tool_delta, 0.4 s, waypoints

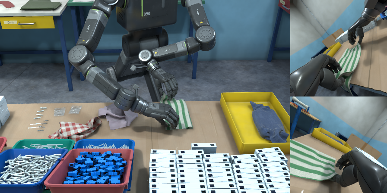R 96 777 1021, 45 89 6, 88 -44 -17, 21, tips 15 29 124, 21 65 125, 4 65 126, -13 65 122, -28 67 109. L 96 775 1227, 25 89 -37, -57 45 69, 22, tips 15 -28 124, 21 -65 125, 4 -65 125, -13 -65 122, -28 -67 109. Base. Camera 808, -1 53 85, 100 1 0

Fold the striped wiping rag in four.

R495479489500500500501t500498500i500500500m500501499r500501500l500502500 L499523486498502504501t500501500i500499500m500499500r500498500l500498500
